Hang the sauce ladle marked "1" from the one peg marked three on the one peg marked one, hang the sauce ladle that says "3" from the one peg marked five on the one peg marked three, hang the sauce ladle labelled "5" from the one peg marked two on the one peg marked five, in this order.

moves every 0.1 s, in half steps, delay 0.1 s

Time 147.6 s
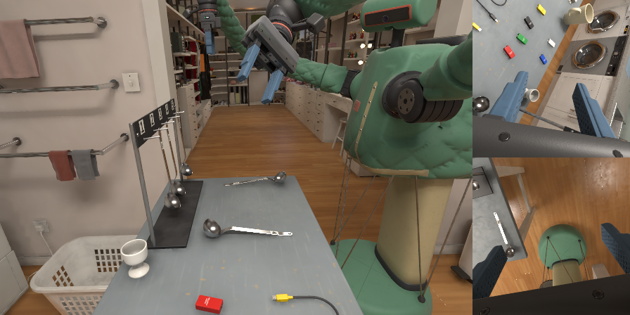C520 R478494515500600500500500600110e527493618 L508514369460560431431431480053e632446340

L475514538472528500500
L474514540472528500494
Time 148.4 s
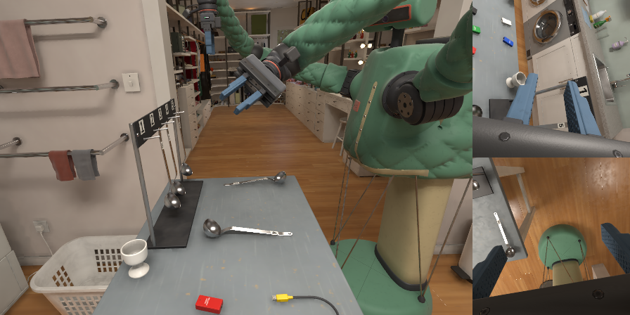C520 R478494515500600500500500600110e527493618 L496522385432532434434434537032e615444344

L475514541474526501500e445520502
L476514539474526501500
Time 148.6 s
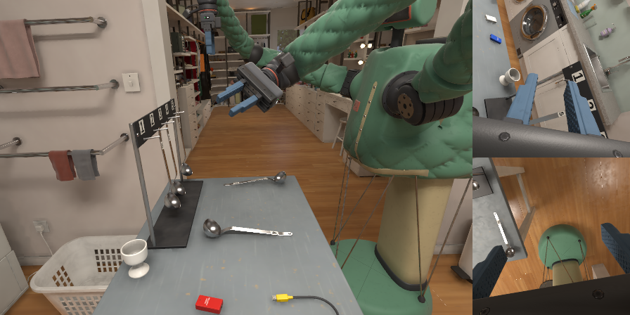C520 R478494515500600500501500600110e527493618 L493524390425526439438439549032e610447344

L478514541472528500500e452512506
L478512541471528501500e453532488
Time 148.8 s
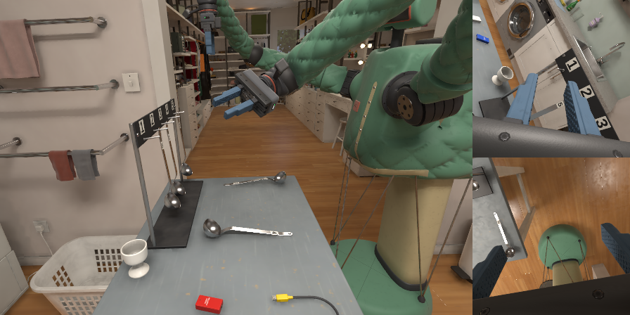C520 R477494515500600500500500600110e527493618 L490526394420520444444444561032e606447345

L478514536474528501500e456526495
L478514536474528501500e460506513
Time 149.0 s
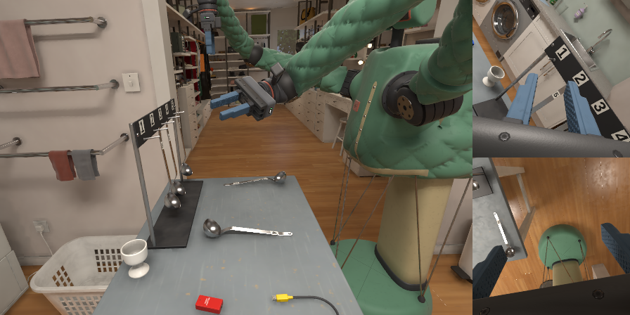C520 R478494515500600500501500600110e527493618 L487528398414515451451451572032e603450344

L481510540474528501500e463514503
L482512543472528500500e466536487
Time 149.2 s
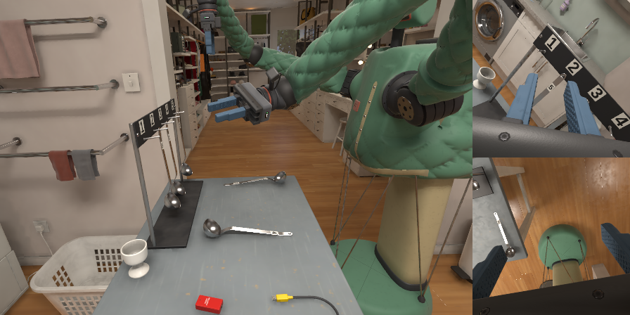C520 R478494515500600500500500600110e527493618 L485529402409510459459458581032e600450345

L483512536472528500500e470528491
L483512532474528501500
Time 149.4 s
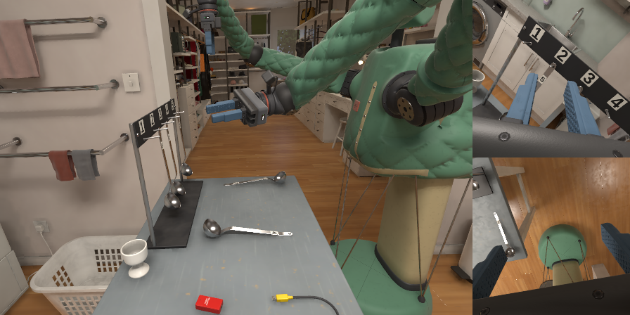C520 R477494515500600500501500600110e527493618 L483531406406506467467467588032e598454343

L485508533474528501500
L487510534474526501500
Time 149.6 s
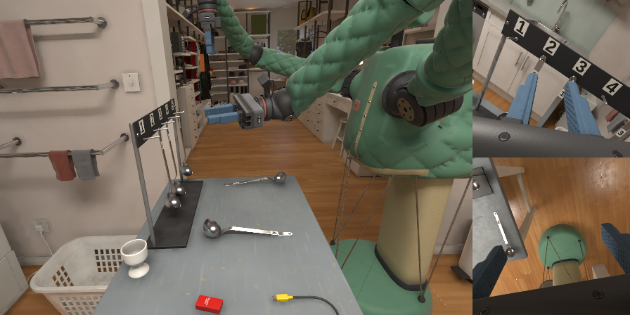C520 R478494515500600500500500600110e527493618 L481533409403503477476476594032e597453344

L487510534472528500500e480516498
L487510530472528500500e491538476
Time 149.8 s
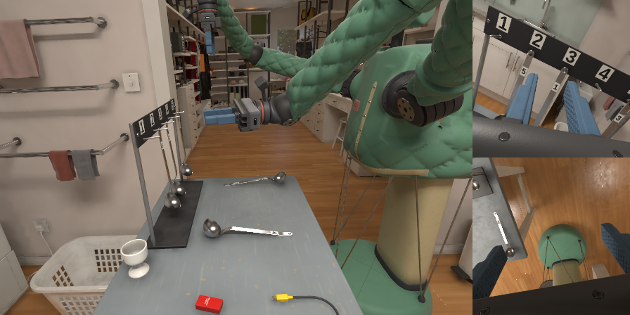C520 R478494515500600500500500600110e527493618 L479534413401501486486486598032e596453344

L491506523478524501500e492530481
L494504518483518501500e489512496
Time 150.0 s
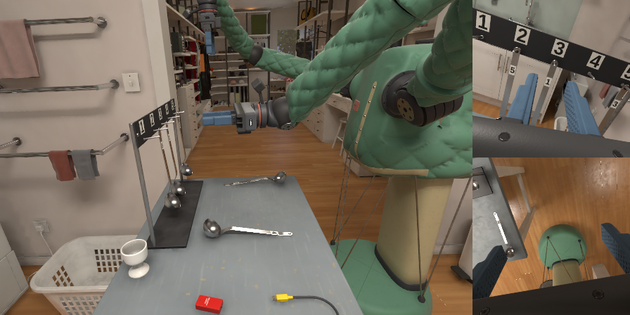C520 R477494515500600500501500600110e527493618 L478536415400500495495495600032e597457341

L499500513488512500500
hold
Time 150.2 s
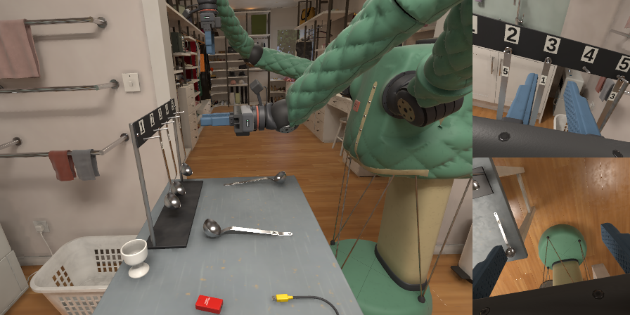C520 R478494515500600500500500600110e527493618 L477536416400500500500500600032e597457341

hold
hold
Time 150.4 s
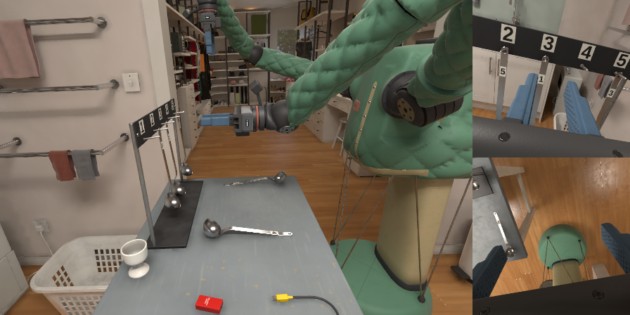C520 R478494515500600500500500600110e527493618 L477536417400500501501500600032e597457341

hold
L502496501
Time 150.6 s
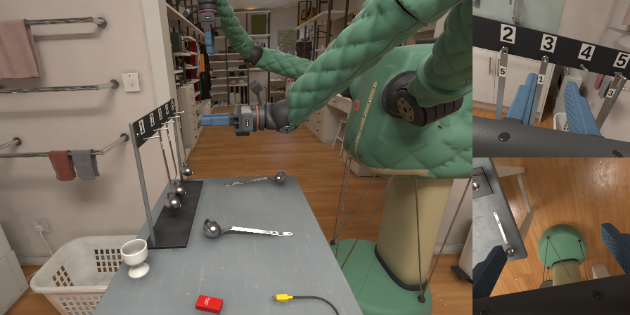C520 R478494515500600500500500600110e527493618 L477536417400500501501500600032e597457341

hold
L502492504
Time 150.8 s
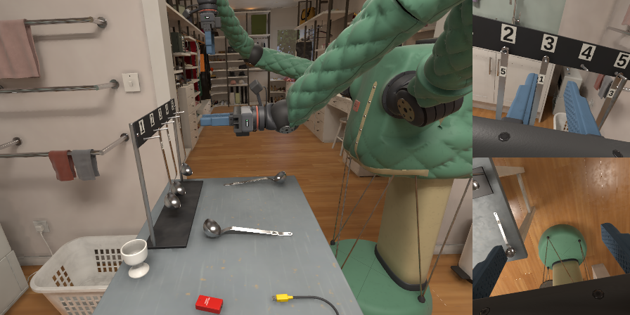C520 R477494515500600500500500600110e527493618 L477536417400500501501500600032e597457341

L504492505
hold
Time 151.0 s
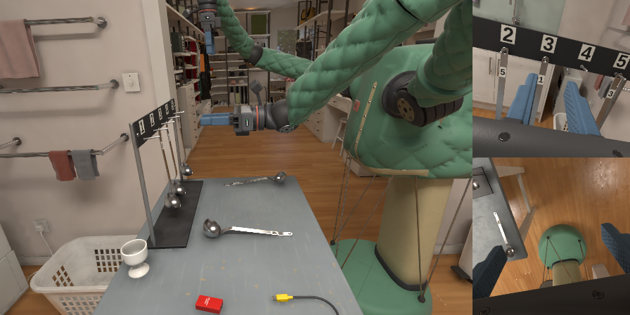C520 R478494515500600500500500600110e527493618 L477536417400500501501500600032e597456341

hold
L502496501
hold
L495500501
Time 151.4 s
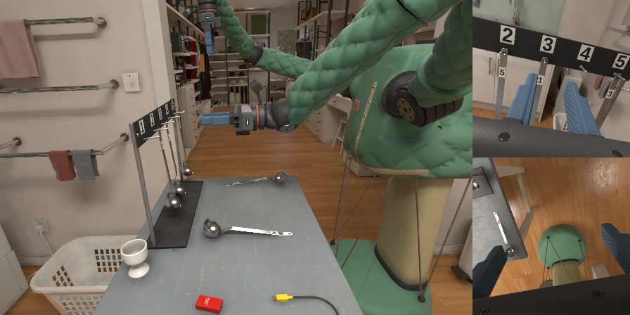C520 R478494515500600500500500600110e527493618 L477536417400500501501500600032e597456341

L484506500500498500500
L464514497
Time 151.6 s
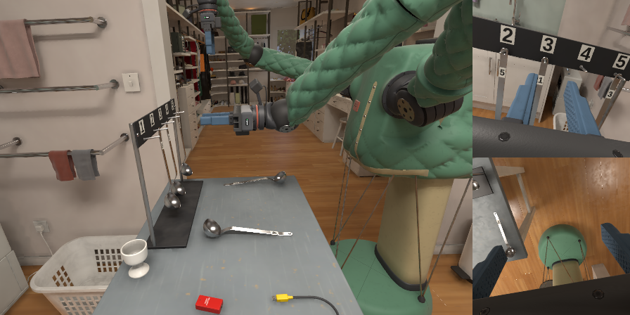C520 R478494515500600500500500600110e527493618 L476536417400500500500500600032e595457342

L446524493499498502500
L432530492499498502500
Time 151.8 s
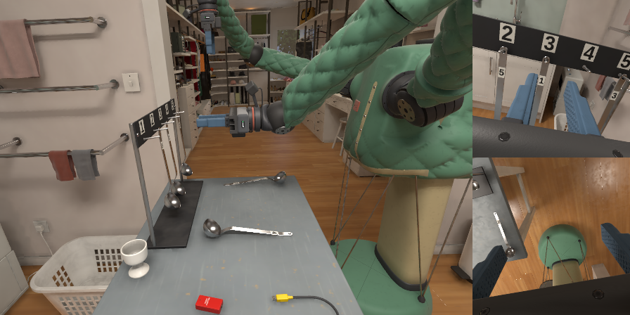C520 R478494515500600500500500600110e527493618 L471538416400500500500500600032e590458344

L430530493500498500500e431536514
L435520496e443548501
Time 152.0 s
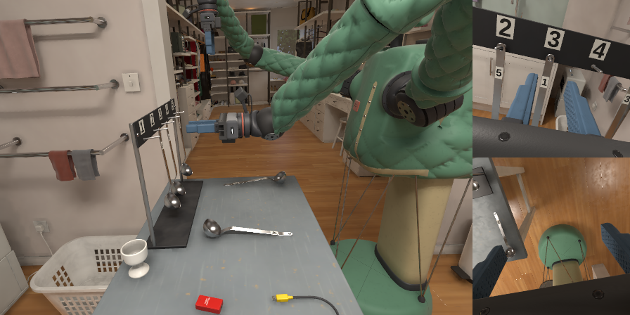C520 R477494515500600500500500600110e527493618 L463542415400500499499500600032e584462345

L448508497e456542499
L462500498e463524508
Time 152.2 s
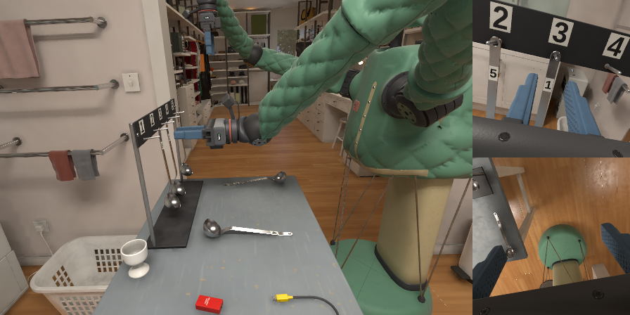C520 R477494515500600500500500600110e527493618 L457544414400500498498500600032e580466344

R505496503 L474496501
L486494503
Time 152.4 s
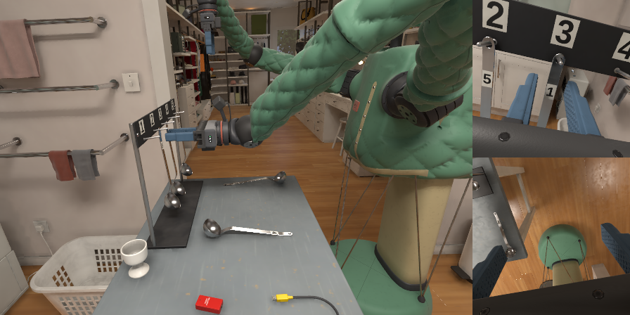C520 R478494515500600500500500600110e527493618 L452545414400500498498500600032e579466345

hold
hold
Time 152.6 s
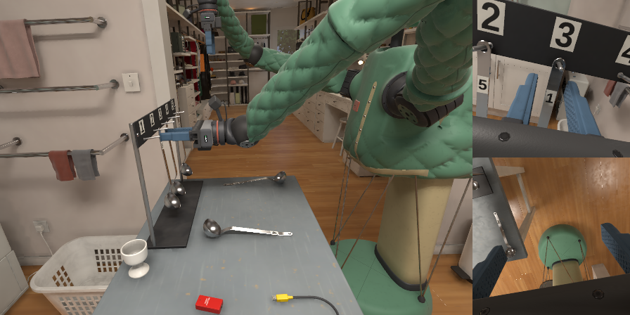C520 R478494515500600500500500600110e527493618 L451544414400500498498500600032e578466345

L503496502500500500468
hold
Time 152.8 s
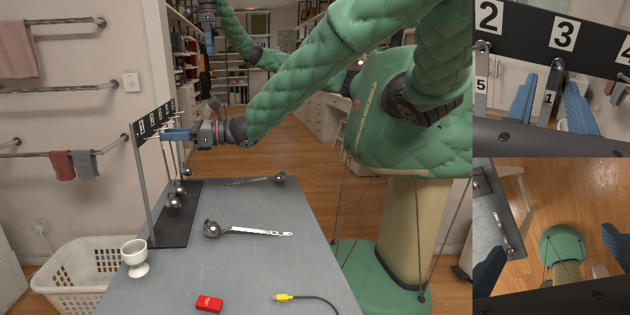C520 R478494515500600500501500600110e527493618 L451545414400500498498500600032e578466345

hold
hold
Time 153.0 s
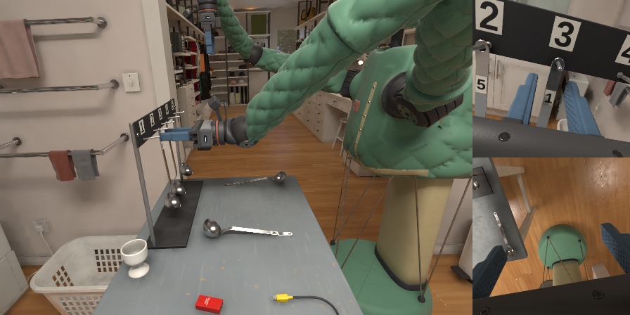C520 R478494515500600500500500600110e527493618 L451544415400500498498500600015e578466345

L502496501
hold
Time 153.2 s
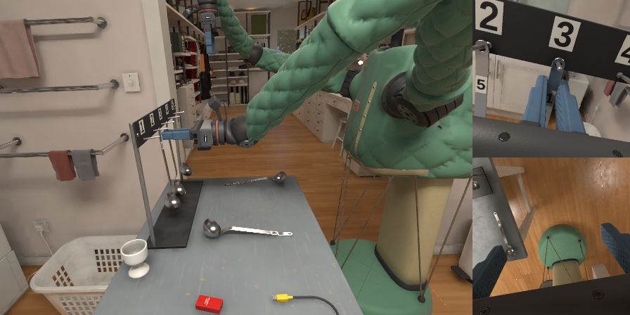C520 R478494515500600500500500600110e527493618 L451544415400500498498500600011e578466345

hold
hold
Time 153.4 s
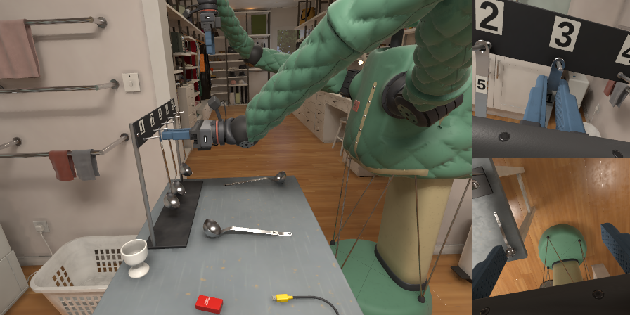C520 R478494515500600500500500600110e527493618 L451545414400500498498500600011e578466345

L510492503
L520490502
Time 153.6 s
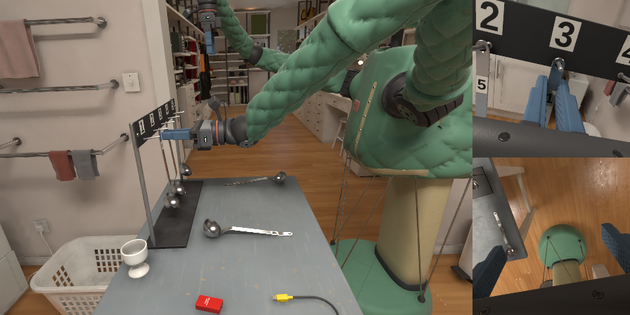C520 R478494515500600500500500600110e527493618 L452544414400500498498500600011e579466345

L531488502
L540488503
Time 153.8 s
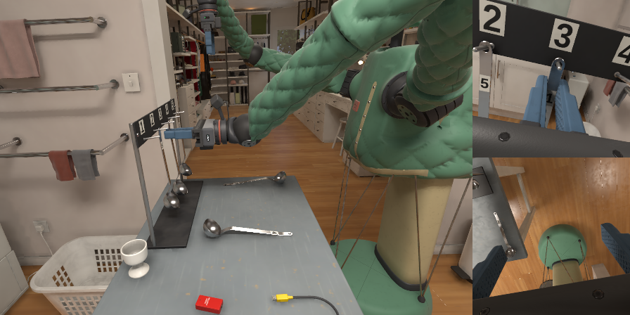C520 R478494515500600500500500600110e527493618 L455544414400500499499500600011e581466344

L548488501
L552490499
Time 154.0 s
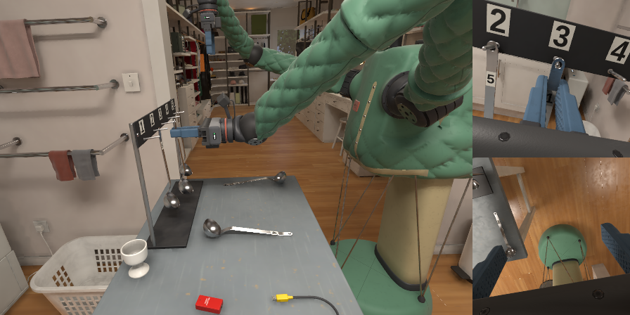C520 R478494515500600500500500600110e527493618 L459543414400500498498500600011e584465342

L550492486
L542494469
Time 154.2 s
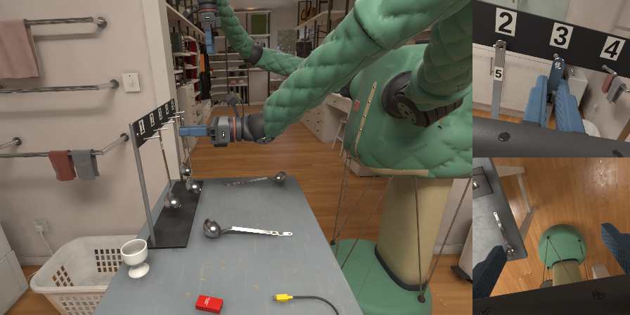C520 R478494515500600500500500600110e527493618 L465542413400500498498500600011e589466339

L527496446
L512496426
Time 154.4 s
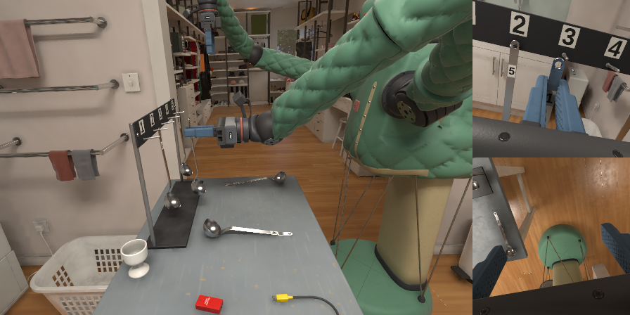C520 R478494515500600500500500600110e527493618 L468542407400500498498500600011e595469334

L507496411
L504496407
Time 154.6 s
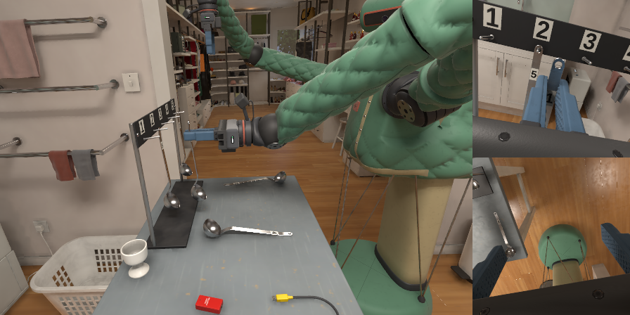C520 R478494515500600500500500600110e527493618 L468542398400500499499500600011e604473328

L502494415e545534471
L496496428
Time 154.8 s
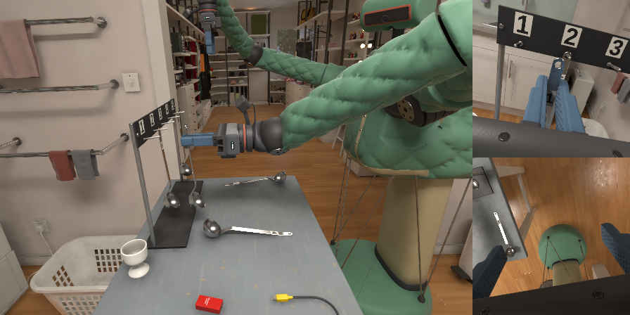C520 R478494515500600500501500600110e527493618 L468542388400500499499500600011e611477324

R501498505 L483496450500498500500
L470498468
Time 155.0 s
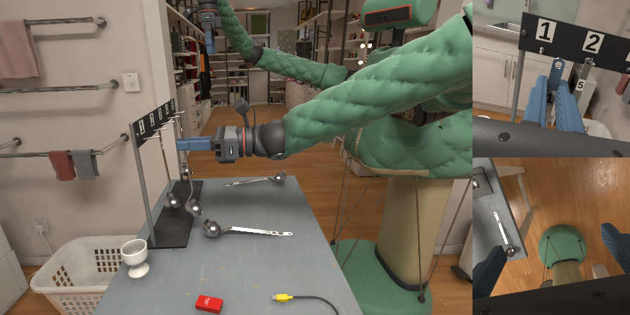C520 R478494515500600500501500600110e527493618 L466542382400500498498500600011e613479323

L470498487
L479498497
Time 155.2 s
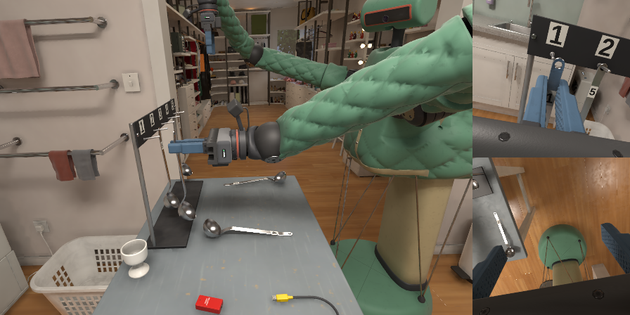C520 R477494515500600500500500600110e527493618 L462543380400500498498500600011e611479323

L491496499
L499494502
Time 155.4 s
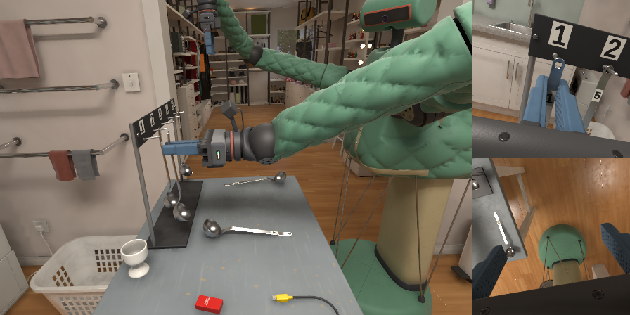C520 R477494515500600500500500600110e527493618 L461543380400500498498500600011e610479323

hold
R503496502
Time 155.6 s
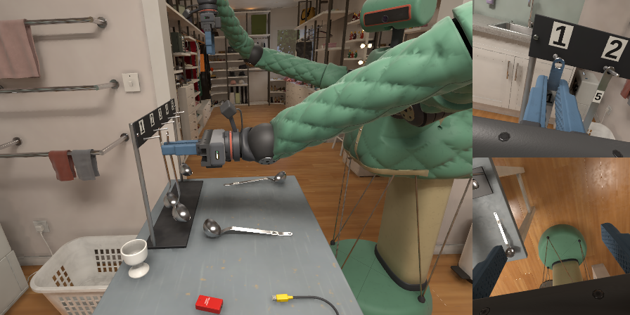C520 R478494515500600500500500600110e527493618 L461543380400500498498499600011e610479323

hold
L496496500
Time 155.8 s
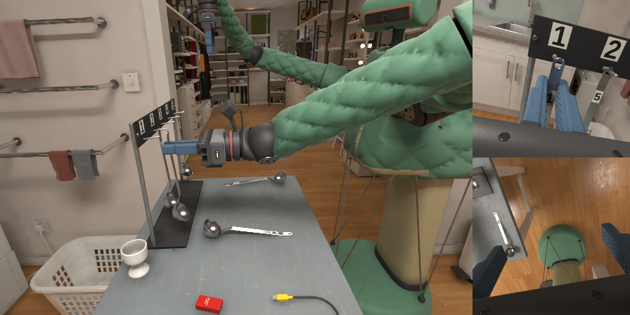C520 R478494515500600500501500600110e527493618 L461543380400500498498500600011e610479323

L488496500
L485496502
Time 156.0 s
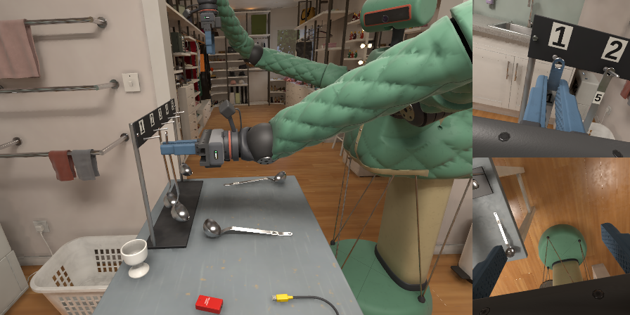C520 R478494515500600500501500600110e527493618 L459543380400500498498500600011e609479324

L482498503
L478498501
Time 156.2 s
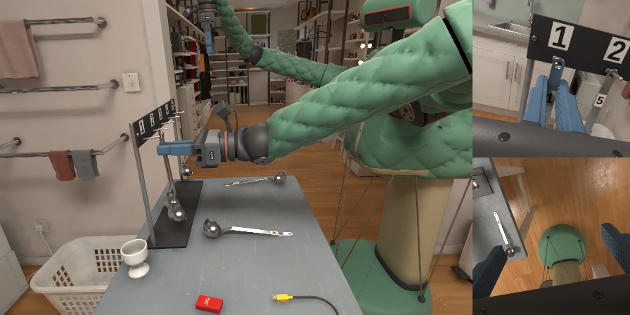C520 R478494515500600500500500600110e527493618 L457543380400500498498500600011e607479325

L477500500
L477500500
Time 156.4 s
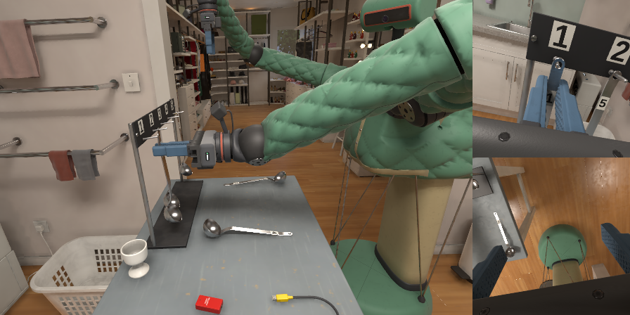C520 R478494515500600500500500600110e527493618 L454544379400500498498499600011e604479325

R502498504 L485500502
L493498503
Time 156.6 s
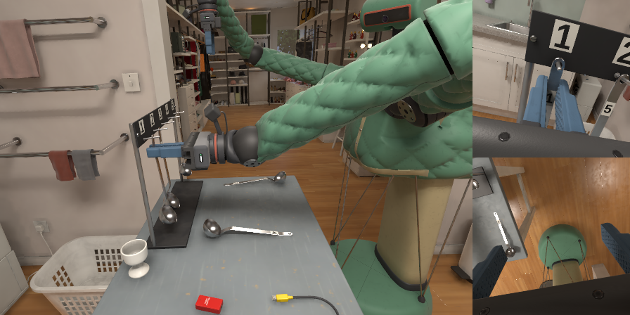C520 R477494515500600500500500600110e527493618 L452544379400500498498500600011e602478326

hold
hold
